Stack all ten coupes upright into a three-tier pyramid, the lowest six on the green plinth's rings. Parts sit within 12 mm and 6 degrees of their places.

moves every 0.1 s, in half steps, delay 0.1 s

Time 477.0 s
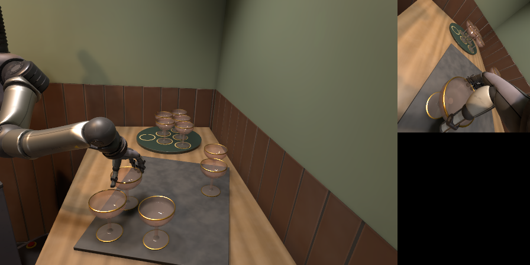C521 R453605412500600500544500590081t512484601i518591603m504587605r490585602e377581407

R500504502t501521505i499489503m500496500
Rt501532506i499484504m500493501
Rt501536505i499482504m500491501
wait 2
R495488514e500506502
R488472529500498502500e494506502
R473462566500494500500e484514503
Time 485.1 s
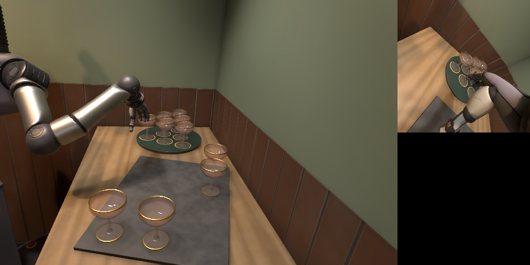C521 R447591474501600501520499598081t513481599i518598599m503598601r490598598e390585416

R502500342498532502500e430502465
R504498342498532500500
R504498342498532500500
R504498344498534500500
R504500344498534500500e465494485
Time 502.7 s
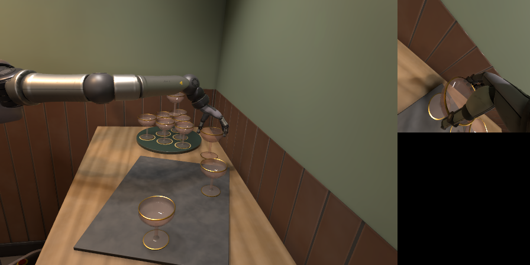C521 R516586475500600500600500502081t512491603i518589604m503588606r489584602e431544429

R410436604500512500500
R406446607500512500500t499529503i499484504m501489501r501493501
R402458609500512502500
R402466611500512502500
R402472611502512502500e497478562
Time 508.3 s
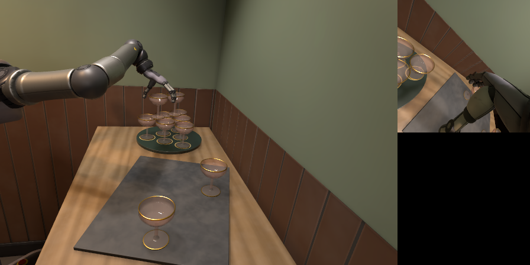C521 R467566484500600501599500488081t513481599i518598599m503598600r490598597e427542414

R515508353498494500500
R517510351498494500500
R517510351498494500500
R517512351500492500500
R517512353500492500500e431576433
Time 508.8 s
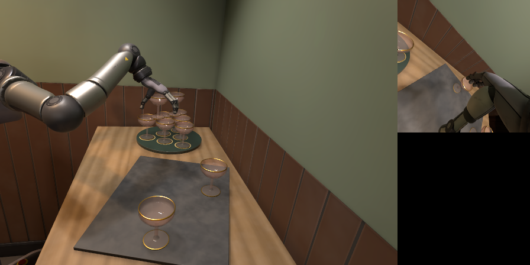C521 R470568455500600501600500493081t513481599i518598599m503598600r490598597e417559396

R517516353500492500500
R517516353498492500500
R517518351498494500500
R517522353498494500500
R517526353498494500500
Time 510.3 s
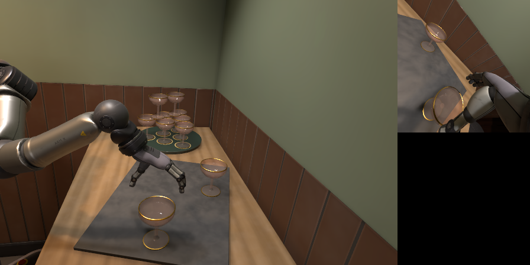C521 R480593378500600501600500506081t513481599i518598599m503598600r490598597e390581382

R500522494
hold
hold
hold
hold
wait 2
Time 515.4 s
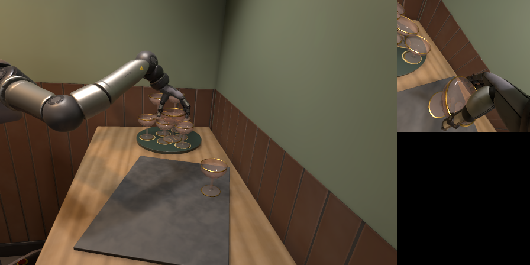C521 R482572470499600500595501533081t511490603i518590603m503587605r490584602e423551404

R496490658502488500500
R496492658500488500500
R498492658500486500500
R498494658500486500500
R498496656502488498500
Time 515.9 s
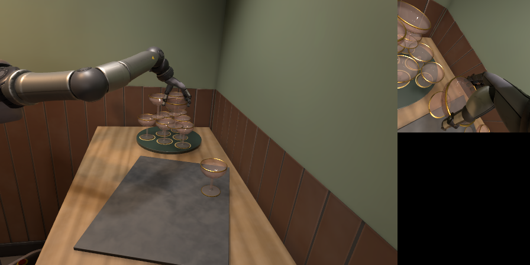C521 R482571501498600500591502541081t511490603i518590604m503587606r490584602e430537426

R497496654502490498500
R497498644502492498500
R495502620
R495506590
R496506554
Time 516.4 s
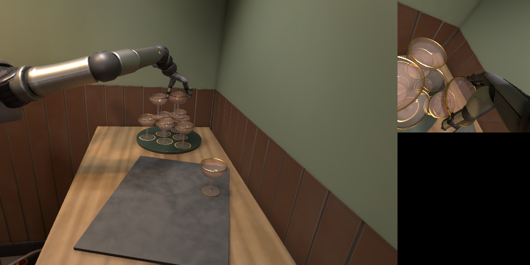C521 R482571528498600500589502546081t511490603i518590604m503587606r490584602e429532451

hold
Rt501526503
hold
hold
hold
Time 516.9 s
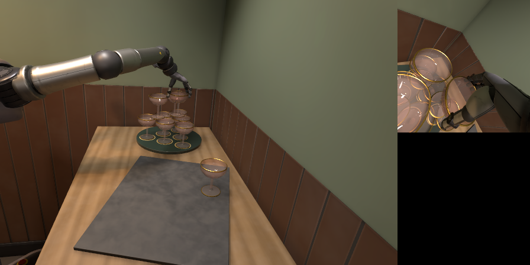C521 R482572533498600501589501546081t513490603i518590603m503587606r490584602e428532454

hold
R496496498
R496496496
hold
R496496496
Rt498526503
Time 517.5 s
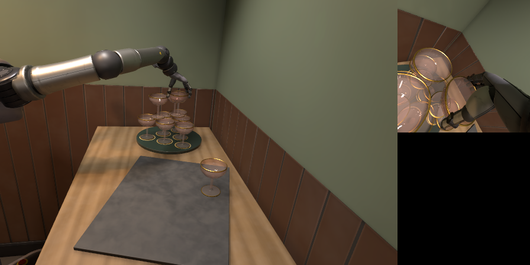C521 R482572533498600501589501546081t513490603i518590603m503587606r490584602e428532454

hold
hold
R494510500498498500500
R494522500
R494532500
R496532500498500502500
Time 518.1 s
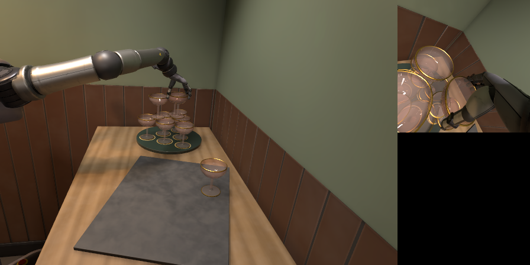C521 R482575533498600500588502547081t512490603i518590604m503587606r490584602e429533453

R496526500
R496520500e504514500
hold
R496506500t498519503i499487503m500491500r501496501
R498500500500502498500t499506501i500496501m500497500r500499500
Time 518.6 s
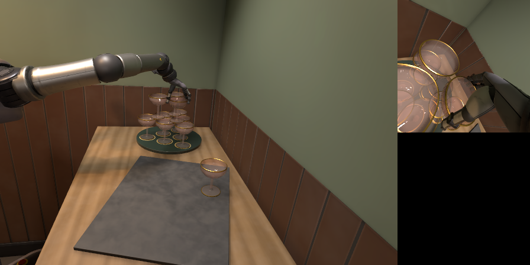C521 R481579533497600499588503547081t512490603i518590604m503587606r490584602e429535453

R498500500t500499500i500501500m500501500r500501500
R498500500500502500500t500498500i500502499m500502500r500502500
R498500500500502500500t500497499i500502498m500503499r500503500
Rt500498499i500503497m500504498r500504500
Rt499491495i500510493m500509495r500512495
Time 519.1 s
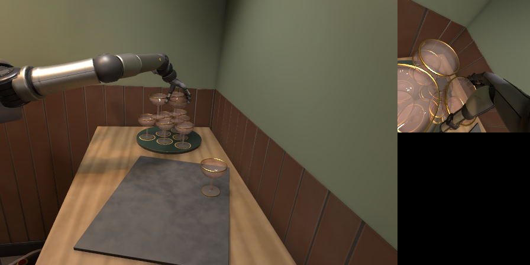C521 R481579533498600499589503546081t512484601i518593601m503591604r489588602e429535454

Rt498493495i500508495
R498494500t500495495i500503498
R496472500500498498500t501500499i500497502
R496446496500498496500t501502502
R503428482502498496500i500498502
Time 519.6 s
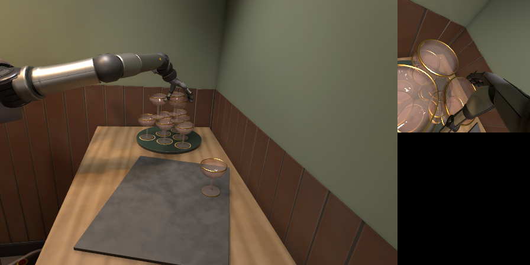C521 R482576533498600499589502546081t512479598i518598598m503598600r489598597e429534453

R511424459500498496500t500502501
R526442424
R538466393e510506417
R548488371
R550498361
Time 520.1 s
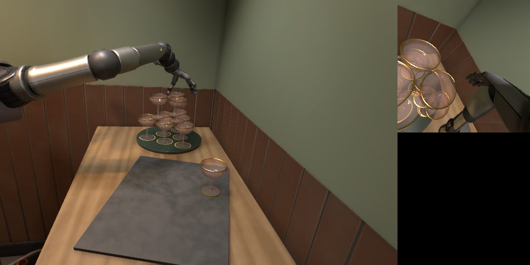C521 R487567518500600499588500547081t512481599i518598599m503598600r489599597e430532442

R550502359
R550506359
R550508359500500500500
R553510359
R553514359
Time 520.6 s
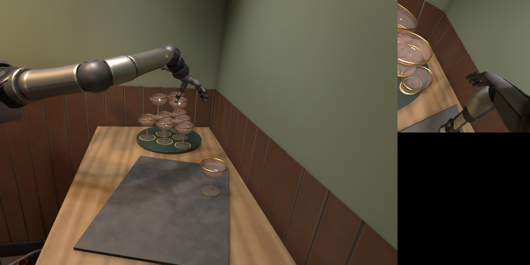C521 R498568491500600500588500547081t512481599i518598599m503598600r489599597e429538423

R553518359
R551522359
R551526359
R550534361
R550540363
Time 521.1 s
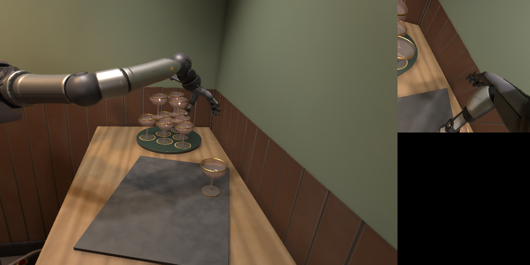C521 R508573463500600500588500547081t512481599i518598599m503598600r489599597e427544413

R550552369
R545564375
R540582391
R533592410
R521586439
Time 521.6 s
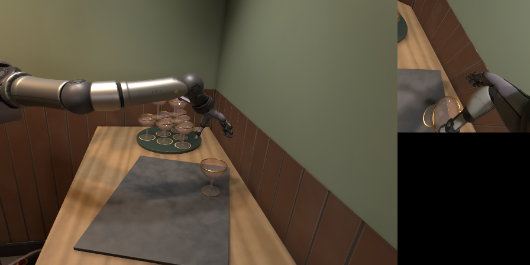C521 R518586440499600500588500547081t512481599i518598599m503598600r489599597e426548410

R511572465
R503546484
hold
hold
hold
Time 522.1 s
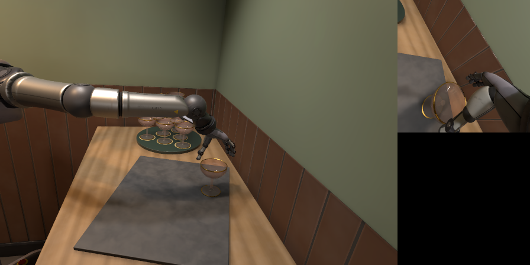C521 R519596435500600500588500547081t512481599i518598599m503598600r489599597e426550411

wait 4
R496498504
hold
R498498504
hold
hold
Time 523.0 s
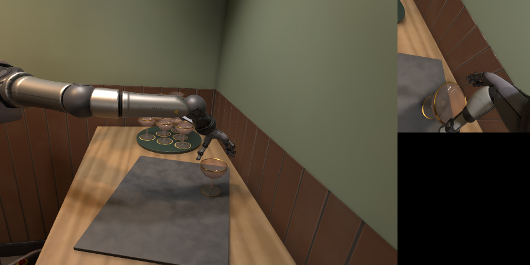C521 R519596436500600500588500547081t512481599i518598599m503598600r489599597e426550411

hold
R496520502
R496540500t500504502i500495503m500496503r500496503
R494556500t500506503m500495503r500495503
R496556500i500494503m500495503r500494503
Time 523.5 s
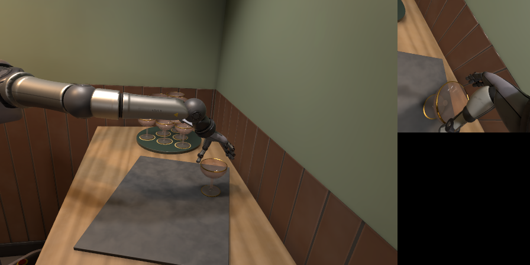C521 R519601436500600500588500547081t512484600i518595601m503596602r490596599e427551411

R496540502t500507503i500494503m500494503r500494503
Rt500506502m500495502r500495502
R496508502t500503501i500496502m500495501r500495501
Rt501500500i500501500m500495501r500495500
R498504500t501503501i500497501m500499500r500496500
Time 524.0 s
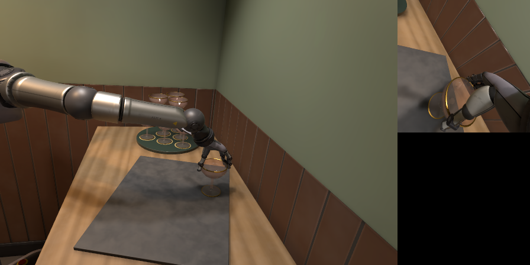C521 R519606436500600500588500547081t512488602i518592603m503589605r490587602e427551411

R498504500t501515504i499490503m500497501
Rt500527504i499484504m500494501
Rt500531503i499483504m500492501
Ri500483504m500491501r500495501
Rt500532503i500480504m500487501r500494501
Rt499531503
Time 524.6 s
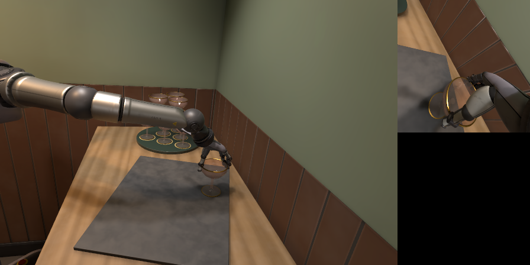C521 R519606436500600500588500547081t513490603i518588604m503588605r489585602e427551412

hold
R498500500
R498478500
R498450502
R495410510
R489378519
R482362531500498500500
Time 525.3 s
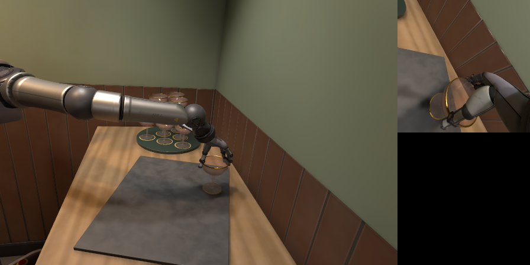C521 R519598437500600500588500547081t513490603i518588604m503588605r489585602e426550410

R477358542
R472364558500496500500e503474510
R464372574500496500500
R457384589500494500500
R453394599t498533503i499482504r501495501
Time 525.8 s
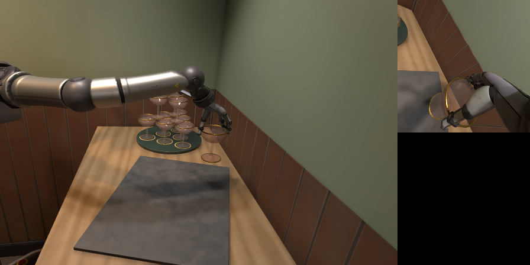C521 R515572447500600500587500549081t513490603i518588604m503588605r489585602e426544412

R450406609500496500500
R447416616500496502500
R445428622500496502500
R442438628500494502500
R440446630500494500500
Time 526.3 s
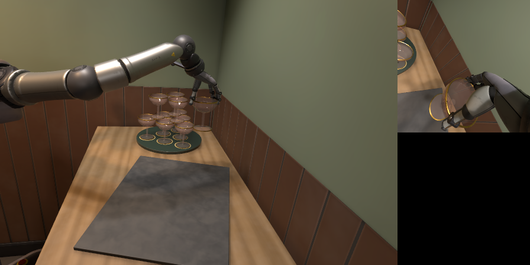C521 R505556468499600500586501551081t511490603i518589604m503588605r489585602e428537419

R440452632500494500500t501533504i498481504r501496501
R438460634e505468563
R438466636500496500500
R438472638500494500500
R438476638
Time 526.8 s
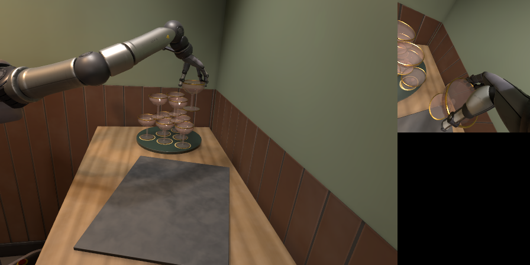C521 R494547494499600500584501554081t511489603i518589604m503588605r489585603e428530431

R438480638500494500500
R436482638
R436486636502496500500
R436490636502496500500e482482603
R438492632e476490607
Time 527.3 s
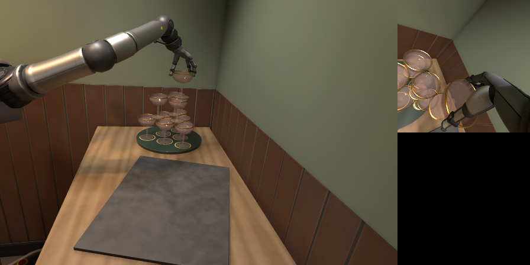C521 R483544521498600499582502557081t512489603i518589604m503588605r489585603e426524449

R443496626500496500500
R452502603
R462508577
R477508544
hold
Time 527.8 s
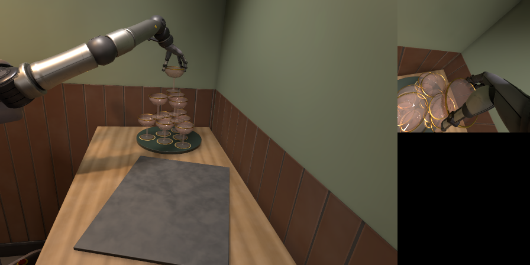C521 R473545542498600499581502558081t512489603i518589604m503588605r489585603e421523465

hold
R494496502
hold
hold
hold
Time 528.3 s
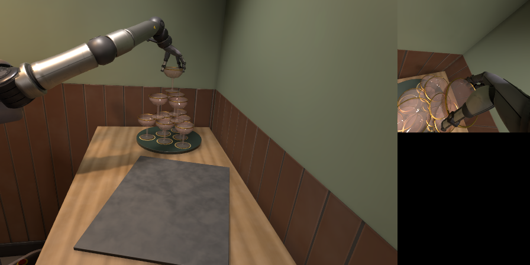C521 R473545544498600500581502558081t512489603i518589604m503588605r489585603e421523466

hold
R498496498
R498496496
hold
hold
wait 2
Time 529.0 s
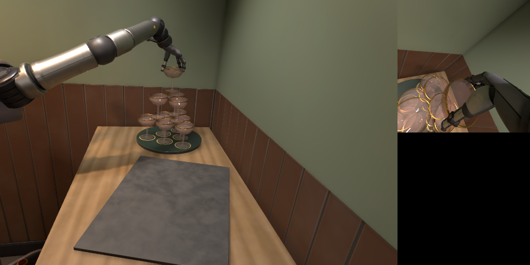C521 R473545543498600500581502558081t512489603i518589604m503588605r489585603e421523466

R492508501502500500500t501534504i499483504m500489501r501497500
R490520503504500500500
R490530503
R492532501
R494526500i499481504r501495501
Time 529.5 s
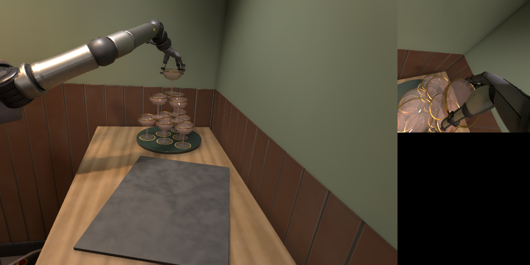C521 R472549544498600501581501558081t512489603i518590604m503588605r489585602e422524463

R494518500
R496510500
R496504500t500526504i499487503m500491500r501497501
R496500500500498500500t500508502i500496501m500497500r500499500
Rt500499500i500501500m500501500r500501500
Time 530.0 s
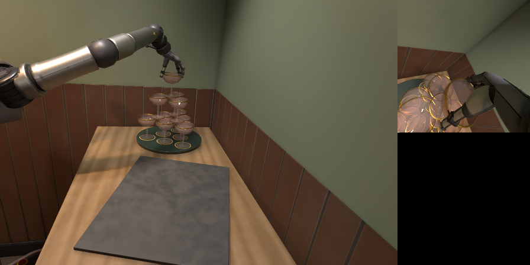C521 R472552544498600501581501558081t512489603i518589604m503589605r489585602e423525462

Rt500498499i500502499m500502500r500502500
Rt500497499i500503498m500503499r500503500
Rt500497498i500503498m500504498r500505499
Rt500492495i500508494m500508495r500511495
Rt500495496i500506496
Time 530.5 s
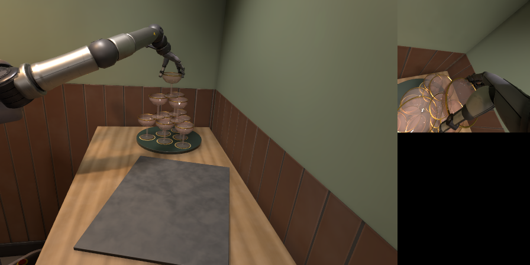C521 R472552544498600501581501559081t513483600i518594601m503594603r489591601e423525462

R496494500t500498498i500504498
R496474500498500498500
R496448498498502496500
R497426482
R497418460498502496500
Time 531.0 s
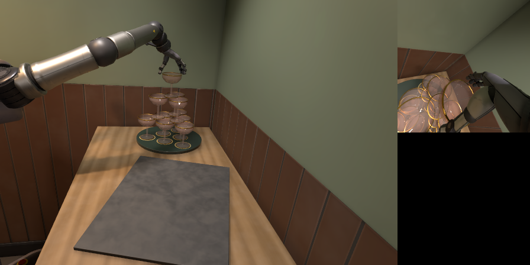C521 R472546543499600501581500559081t513481598i518598599m503598600r489598597e422523464

R502426424e508478440
R504442390e521488403
R506460366e529502378
R505472356
R505482356
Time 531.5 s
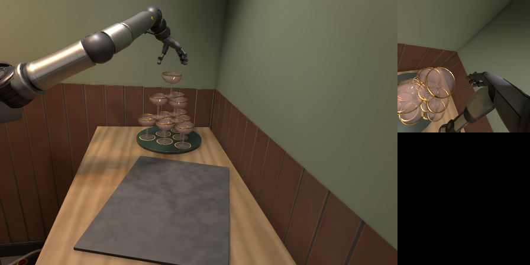C521 R473536523500600500581500558081t513481598i518598599m503598600r489598597e425520446

R502488366
R502496388
R500498416
R500500450
hold
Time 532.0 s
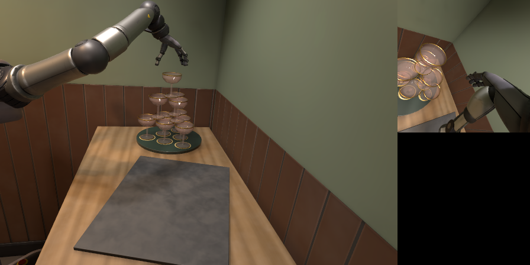C521 R474535503500600500581499558081t513481598i518598599m503598600r489598597e426525428

R499498492
hold
hold
hold
hold
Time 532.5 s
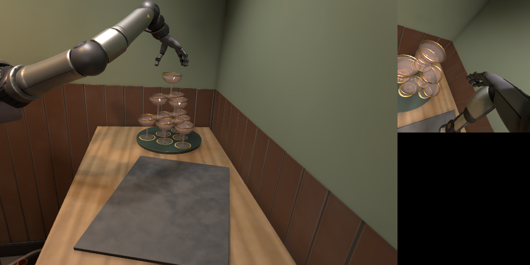C521 R474535501500600500581500558081t513481598i518598599m503598600r489598597e426525427

hold
hold
R498500502
hold
